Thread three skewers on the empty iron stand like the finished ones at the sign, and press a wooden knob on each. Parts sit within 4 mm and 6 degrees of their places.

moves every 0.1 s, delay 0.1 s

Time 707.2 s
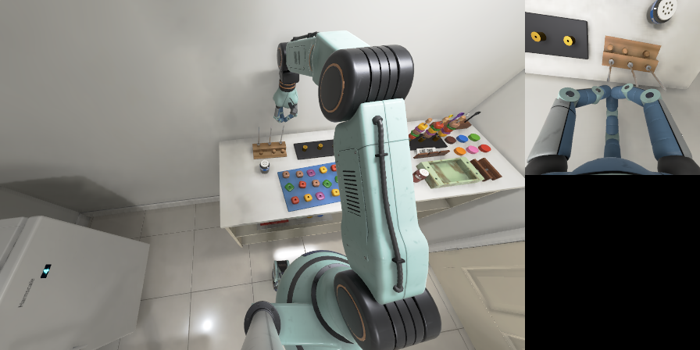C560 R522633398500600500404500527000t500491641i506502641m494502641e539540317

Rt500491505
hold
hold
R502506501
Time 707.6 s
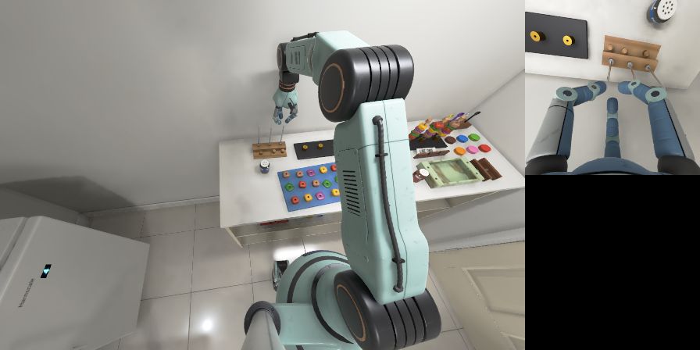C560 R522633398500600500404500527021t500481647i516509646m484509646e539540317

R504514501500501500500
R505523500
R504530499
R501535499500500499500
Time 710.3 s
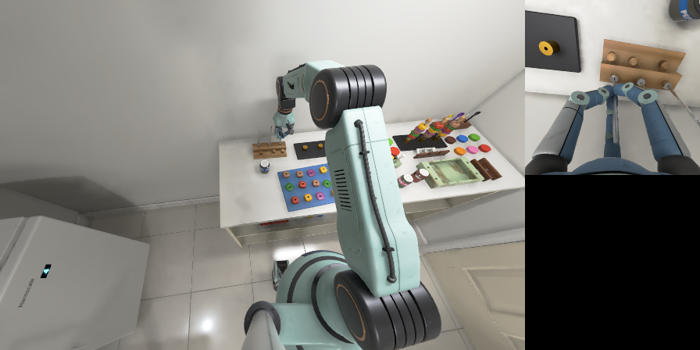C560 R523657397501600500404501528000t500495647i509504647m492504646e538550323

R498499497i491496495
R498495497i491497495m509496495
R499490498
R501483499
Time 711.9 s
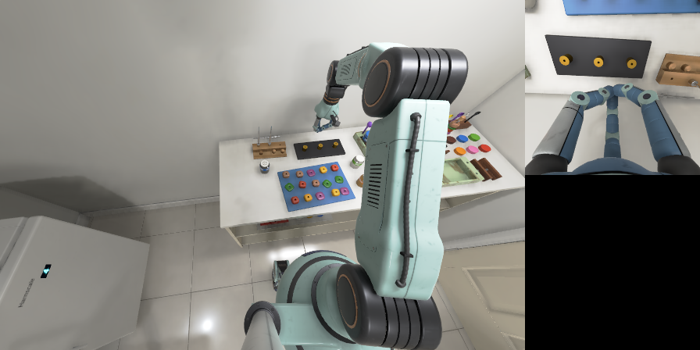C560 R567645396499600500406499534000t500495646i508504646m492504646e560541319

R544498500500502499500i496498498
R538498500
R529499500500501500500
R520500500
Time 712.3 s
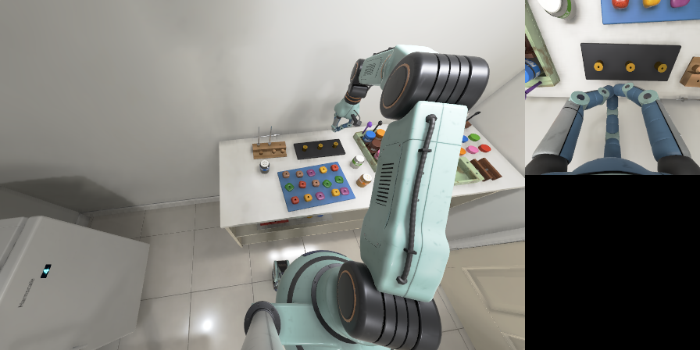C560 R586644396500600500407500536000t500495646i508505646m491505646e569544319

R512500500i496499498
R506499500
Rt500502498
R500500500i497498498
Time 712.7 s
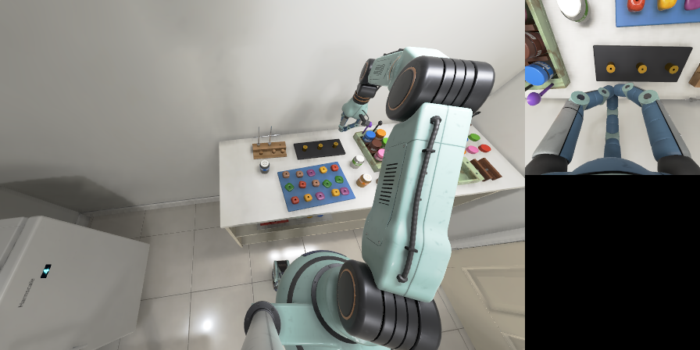C560 R592644396499600500407500537000t500495646i508505646m491505646e572545319

hold
Rt500502499
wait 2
R491499500500501500500t500485501i509506501m491506501
R481497500
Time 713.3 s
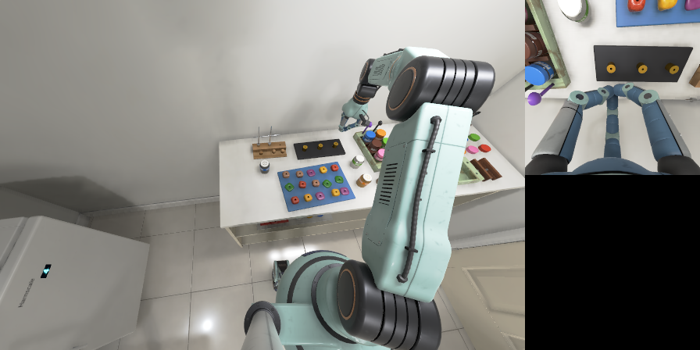C560 R592644396500600500407500537001t500495646i508505646m491505646e572545319

R471495501m492505501
R464495501
R457495501t500499500
R452493501
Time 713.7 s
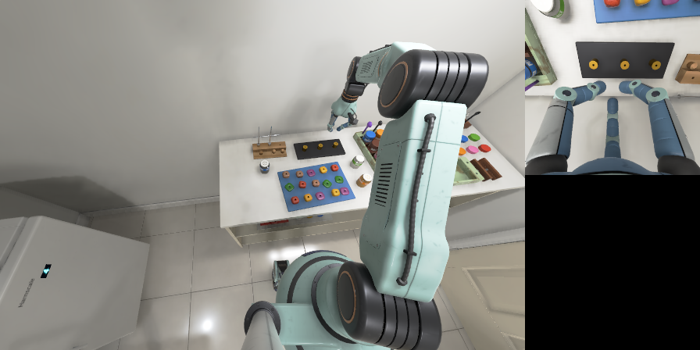C560 R579642396500600500407500537024t500480647i517510647m483510647e567542319

R449493501t500501500i499499500m500499500
R448493501
R448493501
R449493500
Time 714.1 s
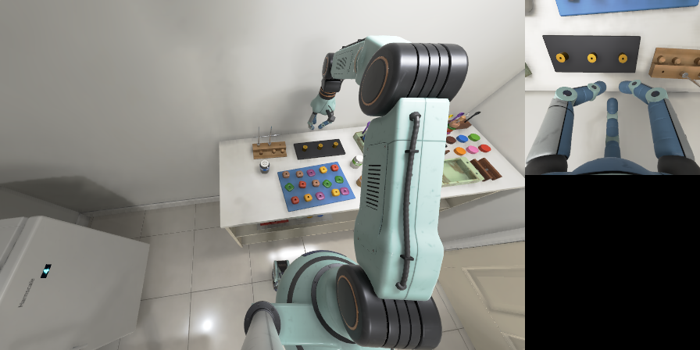C560 R557639397500600500407500537022t500481647i516510647m483510647e556539318

R449493500
R449493501500500500500
R449494501
R450494501
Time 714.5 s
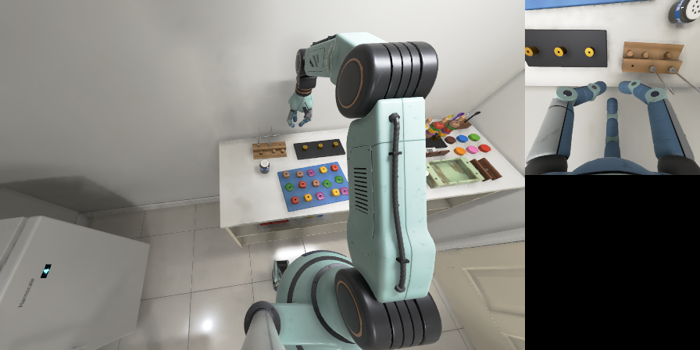C560 R535636397501600500407500537022t500481647i516510647m483509647e546539317

R453494501
R458494501
R467495501
R474496501
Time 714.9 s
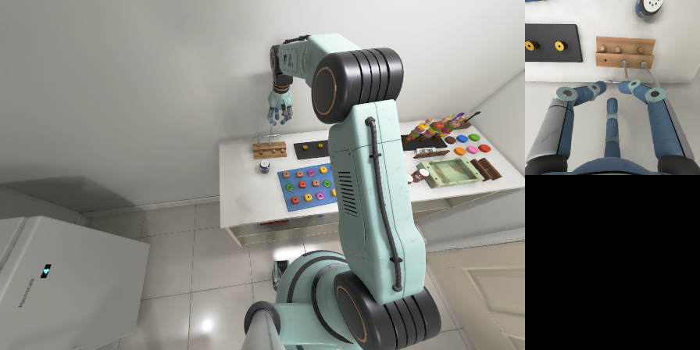C560 R515634397501600500407501537022t500481647i516510647m483509647e536541317

R483498500
R491499500
hold
hold
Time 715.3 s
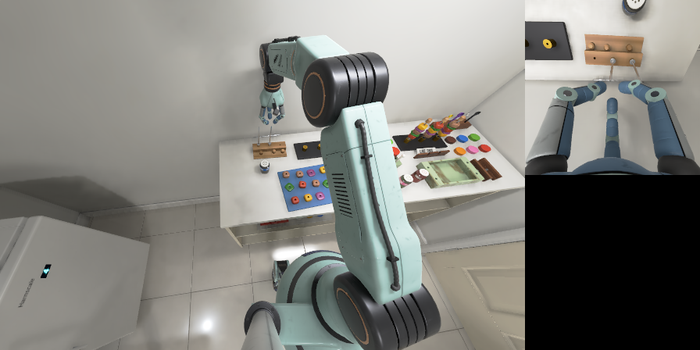C560 R509633397500600500407500537022t500481647i516510647m483509647e532543318

hold
R500500500
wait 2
R502506499
R503514497
R503523496
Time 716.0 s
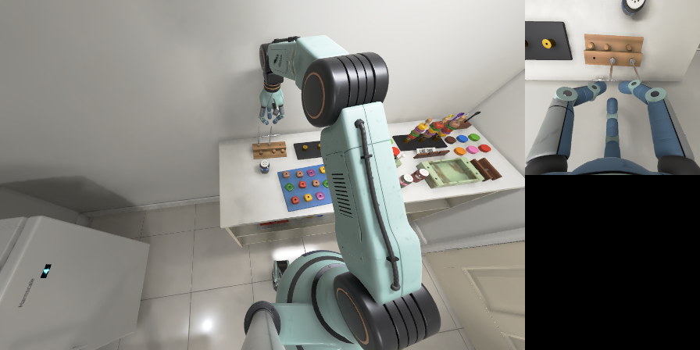C560 R509634397500600500407500537022t500481647i516510647m483509647e532543318

R502530496
R500535497
R499536499
R499533499
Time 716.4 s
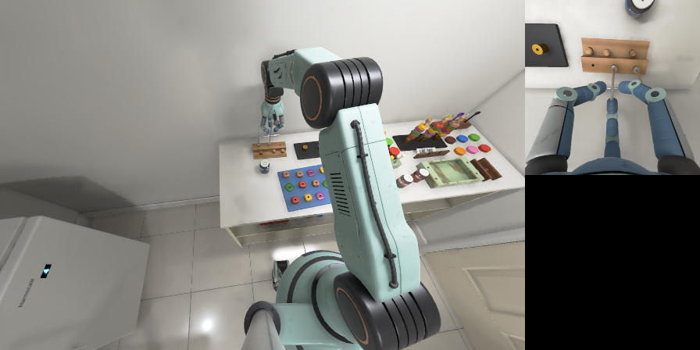C560 R510646396500600500407500537022t500481647i516510647m483509647e532546320

R499525500
R499515500
R500507500
R500503500
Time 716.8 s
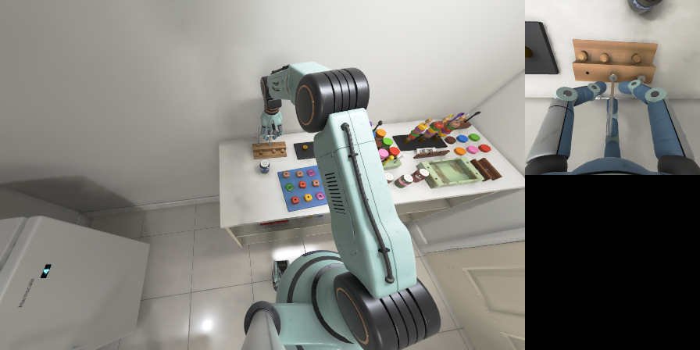C560 R509657395500600500407500537022t500481647i516510647m483509647e531552322

R500501500
hold
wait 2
Rt500505500i495497500m505498500
hold
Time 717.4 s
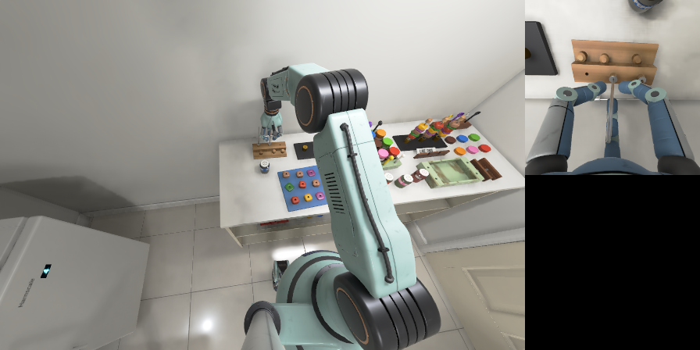C560 R509658395500600500407500537022t500481647i516510647m483509647e531552323

Rt500505500i495497500m505497500
Rt500505500i495497500m505497500
Rt500505500i495497500m505497500
Rt500505500i495497500m505497500
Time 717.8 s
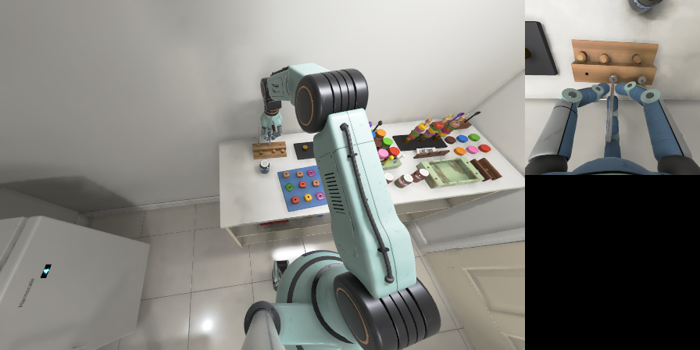C560 R509658395500600500407500537010t500487647i511507647m488507647e531552323

Rt500505500i494496499m505497499
Ri497498499m502499499
Rt500503498i495497497m505497497
Rt500506496i491494494m510494494
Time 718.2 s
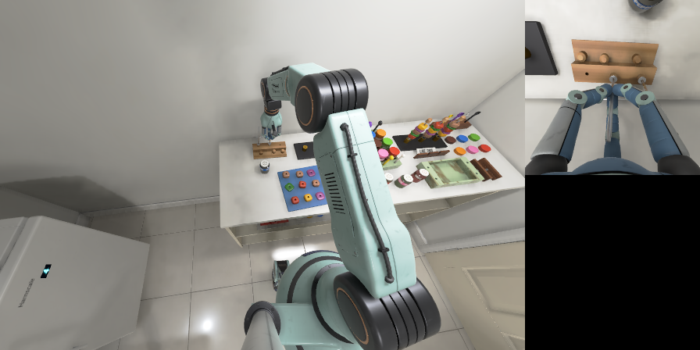C560 R509657395500600500407500537002t500491648i507504648m491505648e531552323

R499500499
R498498498i491495494
R498496498m509495495
R499494499i492496495
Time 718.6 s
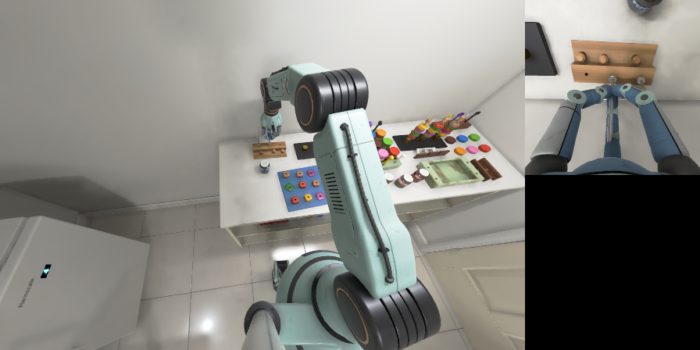C560 R509657395500600500407500537000t500491647i506503647m492504647e531551322

R500493500
R500493500
R500495500
hold
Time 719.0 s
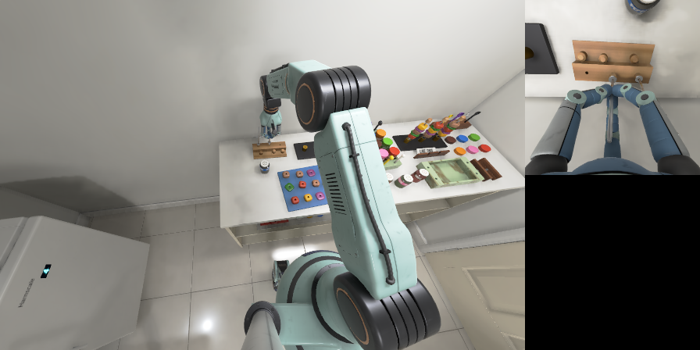C560 R509655395500600500407500537000t500491647i506504647m492504647e531550321

hold
hold
R500494500
R501487500
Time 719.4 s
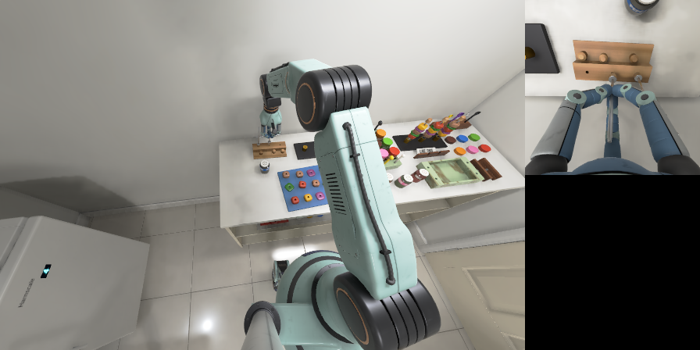C560 R509654395500600500407500537000t500491647i506504647m492504647e531550321

R507482500
R517482500
R531486500
R543493500500500500500
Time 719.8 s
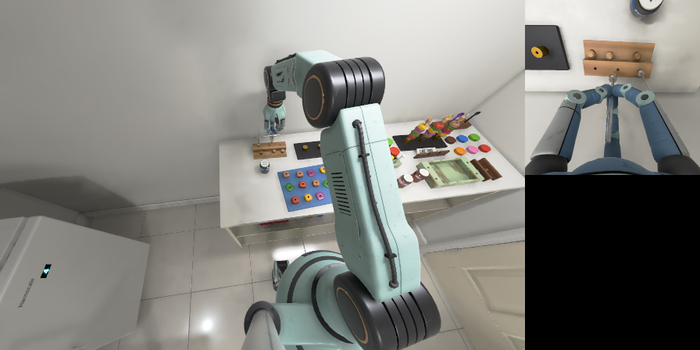C560 R514647395500600500407500537000t500491647i506504647m492504647e533546320

R549497501
R550500502
R551500501
R551500501
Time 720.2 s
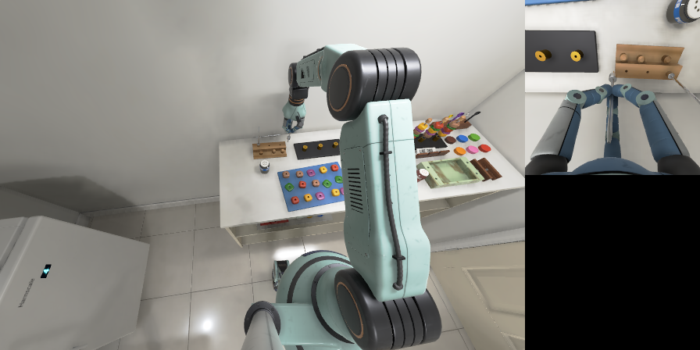C560 R535646395500600500407500537000t500491647i506504647m492504647e543542319

R551500501
R550500501
R550500501
R550500501m508494495
